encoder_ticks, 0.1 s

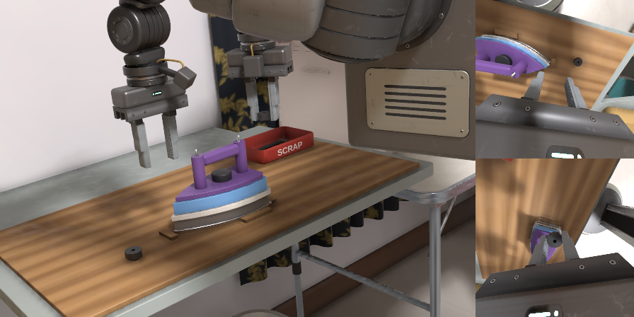R joints 116 9 -116 114 -60 15 -94, 447 -80 955, 0 0 -100, -95 -30 0, 28. L joints 109 21 -111 109 -71 12 -17, 494 153 943, 0 0 -100, 23 97 0, 42. Torso joints 702. Base. Camera -222 796 1237, 62 -72 -31, -78 -62 -10
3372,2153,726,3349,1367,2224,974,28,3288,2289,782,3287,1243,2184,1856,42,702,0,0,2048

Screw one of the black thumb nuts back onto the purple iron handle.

3398,2092,719,3264,1384,2284,664,0,3227,2344,773,3283,1240,2120,2088,42,702,0,0,2048
